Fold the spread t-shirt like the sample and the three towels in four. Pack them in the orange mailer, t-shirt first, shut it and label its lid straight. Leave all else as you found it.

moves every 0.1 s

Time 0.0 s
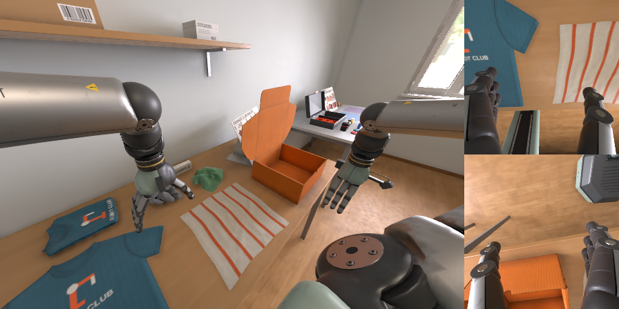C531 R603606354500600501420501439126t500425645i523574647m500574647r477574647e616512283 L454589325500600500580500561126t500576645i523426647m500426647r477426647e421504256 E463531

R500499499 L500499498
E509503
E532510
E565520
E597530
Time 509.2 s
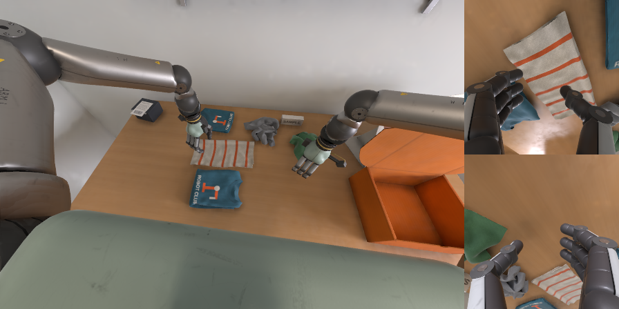C557 R574642329490600501440495420057t500462645i523537647m500537647r477537647e626540281 L467641357508600499560496580058t500538645i523463647m500463647r477463646e403533322 E507557

R498499500500500499500
R504500498
hold
hold
hold
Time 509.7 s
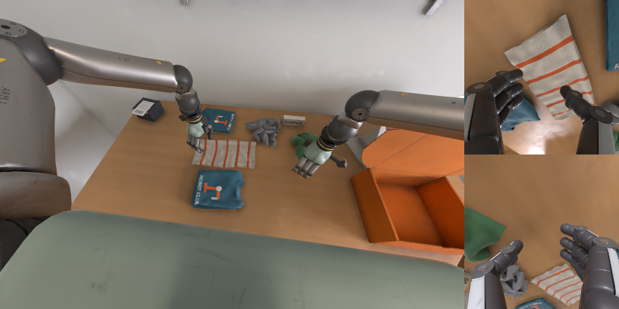C557 R575642328491600501440495420057t500462645i523537647m500537647r477537647e628540280 L468642357508600499560496580058t500538645i523463647m500463647r477463646e406533322 E507557

hold
R496499499500503501500 L503500502500503500500
R495499499501506502500 L511499506501507500500t500499500i500501500m500501500
R495500499501509504500 L518499509501510500500r500501500
R493500499502511505500 L522500510501512501500t500498500
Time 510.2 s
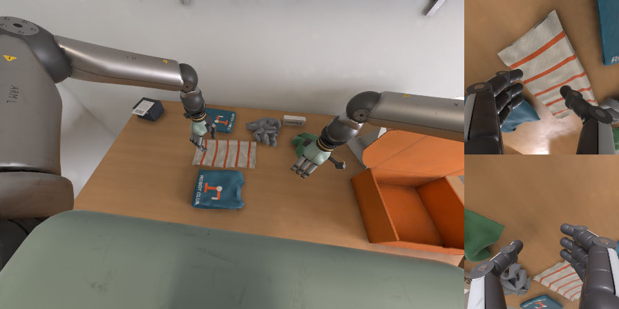C557 R574642328488599503433494426057t500462645i523537647m500537647r477537647e630541279 L473642360508600499567495574057t500538645i523464647m500464647r477463646e412533324 E507557

R491500499502513506500 L525502512501514501500t500497499i500502500m500502500r500502500
R489500500502515506500 L526503513501515501500t500498500r500501500
R488501500502515506500 L526503512502516501500t500497500r500501500
R488501500502515506500 L526503512502516500500t500499500i500502500m500502500r500502500
R488501501502515507500 L526503511502516500500t500497500
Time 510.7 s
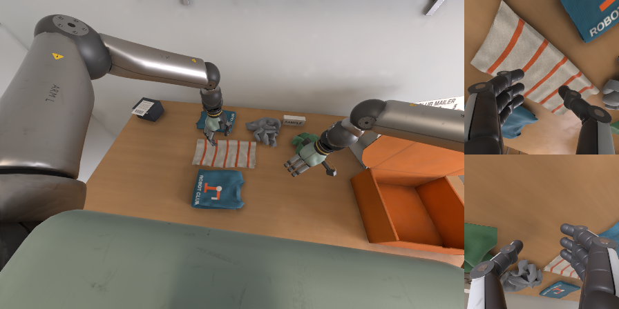C557 R568642329479597511417488446057t500462645i523537647m500537647r477537647e633545274 L487644367506600499586495551052t500535645i523465647m500465647r477465647e429534329 E507557

R487501501502515507500 L526504510502516501500t500499500
R487501502502515506500 L526505509501516501500i500501500r500502500
R487502502503515506500 L525505508501515501500i500501500m500501500
R486503502503515506500e501505499 L524506507501513501500
R485504503502515506500 L524507506501512501500t500499500i500502500m500502500r500502500
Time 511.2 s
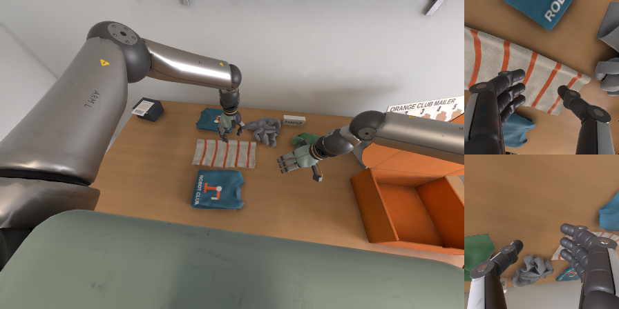C557 R562644331473594521407480469057t500462645i523537647m500537647r477537647e635549272 L500646372504600499596496527050t500534645i523467647m500467647r477467647e448537330 E507557

R485505504502515506500 L525509506501513501500t500497500e534521498
R485507504503515506500 L524510506501512501500t500498500
R484509505503515507500 L524513505501512501500t500499500
R484509506503514506500 L524513505501512502500t500499500e539526491
R485509506503513505500e495511507 L522513503501512502500i500501500m500501500r500501500e537529488
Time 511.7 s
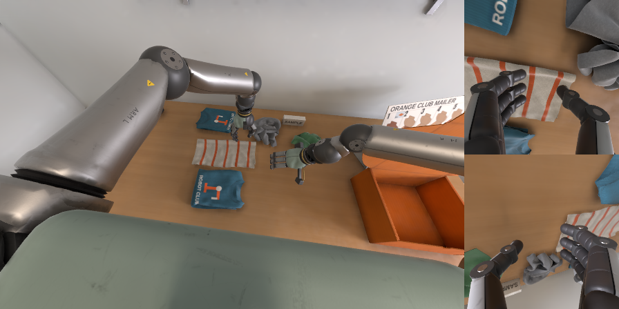C557 R553647334470589534405469497057t500462645i523537647m500537647r477537647e634554273 L515652376501600499600499501047t500533645i523468647m500468647r477468647e467546328 E507557

R487508505502512505500 L519512502501510501500e534526487
R489506504502510504500 L514508502501507501500e530519487
R492506501501507503500 L509508498501505501500e521515489
R495501501 L504502499501503500500e512509494
L500499499
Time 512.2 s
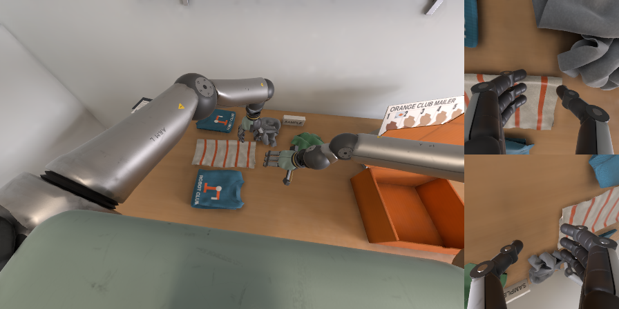C557 R549652337470586541408462511057t500462645i523537647m500537647r477537647e631558276 L523658377499600500599501488046t500532645i523469647m500469647r477469647e478556323 E507557

R499501498500500500500
hold
hold
hold
hold
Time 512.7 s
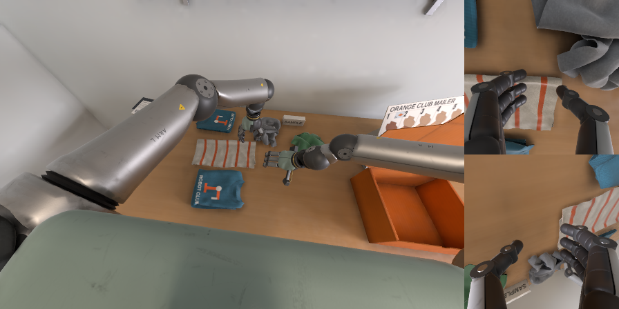C557 R549652337470586541408462511057t500462645i523537647m500537647r477537647e632559276 L523658377499600500599501488046t500532645i523469647m500469647r477469647e479556323 E507557

L497499497
hold
hold
hold
L499508497t500498500i500502500m500502500r500502500
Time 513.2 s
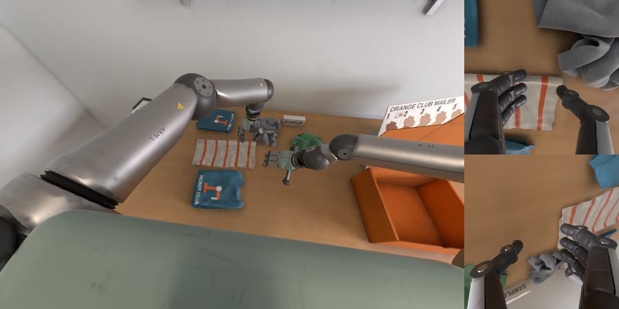C557 R549652337470586541408462511057t500462645i523537647m500537647r477537647e632559276 L523658377499600500599501488046t500532645i523469647m500469647r477469647e478556323 E507557

L499516495t500496499m500502499
R499499500 L498515495t500499500m500502500
L498508497
L499505498
L499503498
